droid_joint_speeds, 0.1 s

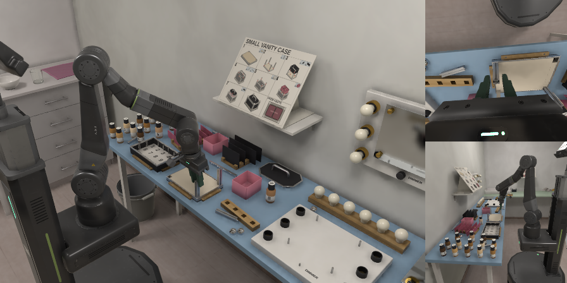R joints 38 16 102 8 54 -41, 346 -273 88, 17 0 -98, 2 100 0, 27. Torso joints 245. Base. Camera -386 -1127 908, 60 63 -50, 73 -69 0

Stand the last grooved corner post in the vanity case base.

[-0.01, -0.07, -0.32, -0.16, 0.51, 0.30, 0.76, 0.000, 0.000, 0.000, 0.00]
